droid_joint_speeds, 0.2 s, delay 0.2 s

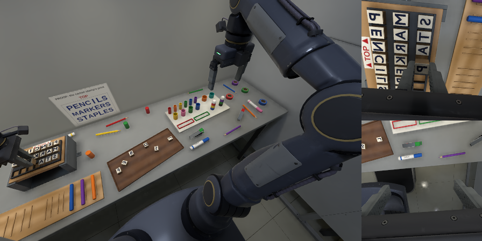R joints 27 -4 23 73 -19 107 -11, 336 -364 377, 0 0 -100, 0 -100 0, 110. L joints 14 30 -3 72 -19 73 -101, 519 400 136, 0 0 -100, -100 -1 0, 23. Torso joints 438. Base. Camera 41 -35 648, 58 -30 -76, -46 -89 0

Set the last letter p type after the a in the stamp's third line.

[0.00, 0.00, 0.00, 0.00, 0.00, 0.00, 0.00, 0.00, 0.03, 0.05, -0.01, 0.08, -0.01, -0.14, 0.01, 1.00, 0.000, 0.000, 0.000, 0.00]
